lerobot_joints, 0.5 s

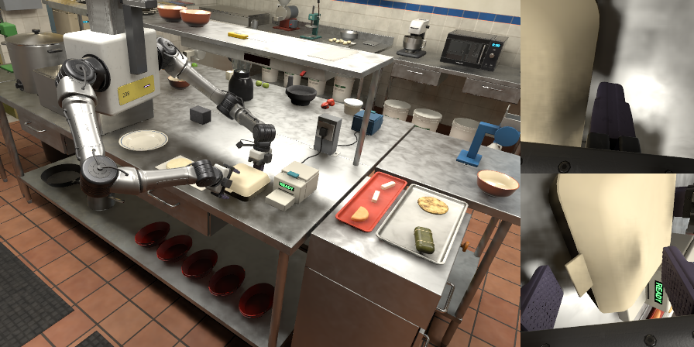R joints 50 36 -73 93 -91 38 -131, 528 -52 69, 17 78 -61, 13 59 79, 94. L joints 48 23 -56 79 57 -90 30, 567 133 37, -3 -14 -99, 20 97 -14, 0. Torso joints 470. Base. Camera 1065 -1108 822, -31 80 -51, 91 40 7
{"right_j1.pos": 49.6, "right_j2.pos": 36.2, "right_j3.pos": -73.0, "right_j4.pos": 93.5, "right_j5.pos": -90.9, "right_j6.pos": 37.7, "right_j7.pos": -130.7, "right_grip.pos": 100, "left_j1.pos": 48.0, "left_j2.pos": 23.2, "left_j3.pos": -55.7, "left_j4.pos": 78.7, "left_j5.pos": 56.9, "left_j6.pos": -90.5, "left_j7.pos": 30.4, "left_grip.pos": 0, "t1.pos": 469.7, "forward.pos": 0.0, "left.pos": 0.0, "turn_left.pos": 0.0}

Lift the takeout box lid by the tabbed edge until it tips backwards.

{"right_j1.pos": 46.8, "right_j2.pos": 33.3, "right_j3.pos": -70.2, "right_j4.pos": 90.8, "right_j5.pos": -85.6, "right_j6.pos": 34.8, "right_j7.pos": -137.8, "right_grip.pos": 100, "left_j1.pos": 47.7, "left_j2.pos": 22.4, "left_j3.pos": -56.0, "left_j4.pos": 78.8, "left_j5.pos": 56.3, "left_j6.pos": -90.3, "left_j7.pos": 31.2, "left_grip.pos": 0, "t1.pos": 469.7, "forward.pos": 0.0, "left.pos": 0.0, "turn_left.pos": 0.0}
